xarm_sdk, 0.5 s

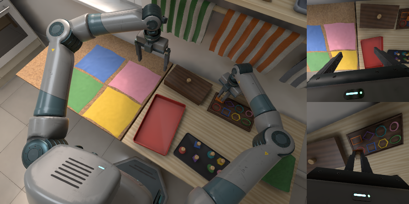R 743 -282 873, -1 1 -100, -55 -84 0, 21. L 633 118 1095, 0 0 -100, 0 -100 0, 128. Base. Camera 151 -128 1779, 39 19 -90, 44 -90 -1
right.set_servo_cartesian([742.8, -282.4, 872.6, 179.9, 0.7, -33.1])
right.set_gripper_position(137)
left.set_servo_cartesian([633.4, 117.6, 1095.1, -179.9, 0.1, 0.1])
left.set_gripper_position(850)
base.move(0.0, 0.0, 0.0)

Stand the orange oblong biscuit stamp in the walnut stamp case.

right.set_servo_cartesian([787.7, -291.7, 843.8, 180.3, 0.1, -22.5])
right.set_gripper_position(106)
left.set_servo_cartesian([633.4, 117.7, 1095.0, -179.9, 0.0, 0.1])
base.move(-0.1, 0.1, 0.0)
